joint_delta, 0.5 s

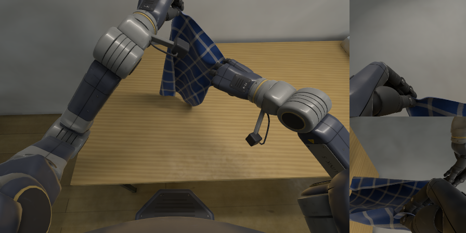R joints 84 51 -93 133 -128 42 140, 448 -127 1091, 76 5 -64, 22 91 34, 0, tips 14 43 124, 21 50 126, 5 49 127, -12 47 121, -27 48 109. L joints 18 48 -51 115 2 -59 40, 559 -7 1229, 71 -36 -61, -60 17 -79, 0, tips 15 -44 125, 22 -54 127, 4 -48 126, -12 -47 122, -28 -49 109. Torso joints 634. Base. Head 0 60. Camera 99 -1 1478, 50 0 -87, 0 -100 0

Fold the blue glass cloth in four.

R536599574467881473358500t506537478i498477488m500488493r500500501l500500499 L578502491498656580427500t506457476i497525488m501512493r500499500l500499500 T499 B500500500 E500500
